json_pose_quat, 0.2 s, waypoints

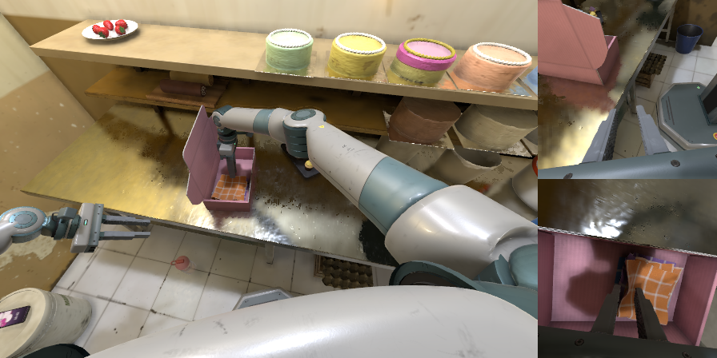R 678 36 65, -20 5 -98, -95 24 21, 25. L 446 336 138, 10 -70 -70, -99 -14 0, 33. Base. Head -12 54. Camera 127 -11 761, 57 -12 -81, -20 -98 0
{"right": {"position": [0.678, 0.036, 0.065], "rotation": [0.063, 0.612, -0.784, -0.083], "gripper": 0.025}, "left": {"position": [0.446, 0.336, 0.138], "rotation": [0.252, 0.697, -0.606, 0.291], "gripper": 0.033}, "base": [0.000, 0.000, 0.000], "head": [-0.201, 0.948]}

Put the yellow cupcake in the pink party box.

{"right": {"position": [0.681, 0.023, 0.103], "rotation": [0.033, 0.614, -0.788, -0.045], "gripper": 0.035}, "left": {"position": [0.446, 0.335, 0.138], "rotation": [0.249, 0.697, -0.606, 0.290]}, "base": [0.000, -0.001, 0.000]}
